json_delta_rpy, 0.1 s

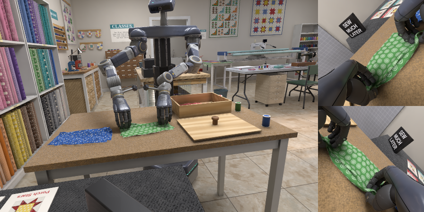R 642 -334 15, 6 2 -100, 96 26 7, 6, tips 16 40 122, 21 60 124, 4 63 124, -13 59 122, -28 61 109. L 648 -159 16, 9 -3 -100, -96 26 -10, 13, tips 15 -34 124, 21 -62 125, 4 -62 125, -13 -63 121, -27 -65 110. Base. Camera 1534 -301 360, -95 14 -28, 16 99 -5

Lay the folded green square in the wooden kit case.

{"right": {"grip": 0.05, "thumb": {"thumb_x": 0.1, "thumb_y": 0.9, "thumb_z": 0.0}, "middle": {"middle_x": 0.0, "middle_y": -1.6, "middle_z": -0.8}}, "left": {"position": {"x": 0.5, "y": 0.2, "z": 1.3}, "grip": 0.18, "thumb": {"thumb_x": 0.1, "thumb_y": -0.9, "thumb_z": 0.4}, "ring": {"ring_x": 0.0, "ring_y": 3.1, "ring_z": 0.0}, "little": {"little_x": -0.1, "little_y": 3.1, "little_z": 0.0}}}
